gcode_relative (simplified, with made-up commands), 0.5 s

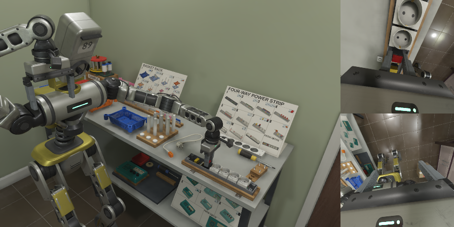R 282 -193 471, 0 0 -100, 0 -100 0, 110. L 561 365 53, 0 0 -100, -1 -100 0, 27. Base. Camera 974 -542 793, -52 72 -45, 79 61 5

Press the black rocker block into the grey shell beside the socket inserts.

T2 G91 G1 X-0.2 Y0.0 Z-8.3 A0.0 B0.0 C0.0 S0.0
